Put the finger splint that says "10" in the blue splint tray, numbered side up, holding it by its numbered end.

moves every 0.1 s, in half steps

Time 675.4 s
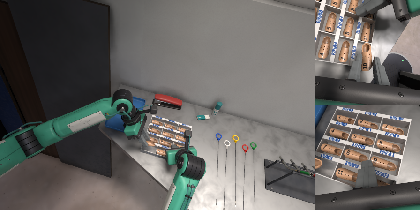C554 R539699340488576564598500519000e518712235 L510692340545585472478480405022e404677327

R508466492 L475498554519480501500
R515448486 L471496561523474502500
R522442480 L466498569527472501500
R525448477 L466500569525472502500
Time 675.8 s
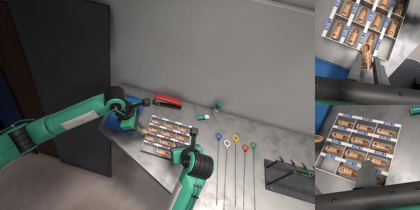C554 R543689337488577563598500519000e521711240 L503692355546589497497498400022e397676329

R530452473e536490518 L467504571525472502500
R532456473e537490513 L467504571525472502500
R536458470e537490513 L465506571525472502500
R534460471 L463506572527470501500
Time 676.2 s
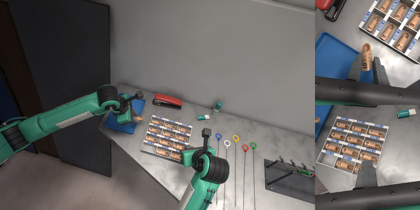C554 R549681332488577563598500519000e528709243 L497692368544588519515514402022e391675330

R529470476 L464510569527470501500
R520478482 L464512569525472502500
R510490489 L465518565523474502500e488510493
L468522558523476500500
